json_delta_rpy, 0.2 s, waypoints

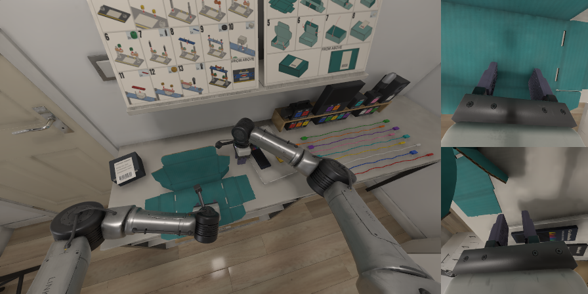R 563 -196 73, -17 1 -99, 98 -6 -17, 28. L 403 0 23, 53 -3 -85, -6 -100 0, 60. Base. Head -14 54. Camera 232 -18 670, 57 -14 -81, -24 -97 0

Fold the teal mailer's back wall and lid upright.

{"right": {"position": {"x": -44.2, "y": -13.8, "z": -3.1}, "rotation": {"roll": 0.0, "pitch": -2.2, "yaw": 0.0}, "grip": 0.00}, "left": {"position": {"x": -0.7, "y": 1.6, "z": -13.1}, "rotation": {"roll": 0.5, "pitch": 10.2, "yaw": 0.6}}}
